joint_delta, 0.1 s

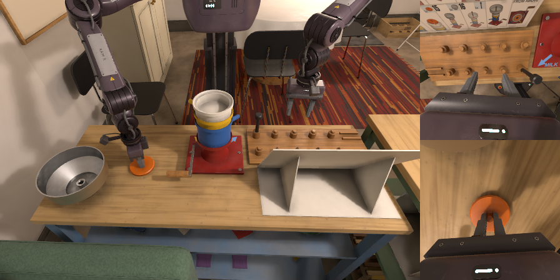R joints 82 43 -126 75 -49 4 18, 498 -324 12, 0 0 -100, -95 -31 0, 14. L joints 104 57 -123 114 -68 -2 -46, 412 259 160, 0 0 -100, -19 -98 0, 55. Torso joints 735. Base. Camera 1072 -38 691, -71 -2 -70, 1 100 -4

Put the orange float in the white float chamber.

R533521510545467491512495 L500501500501500500500500 B500500500
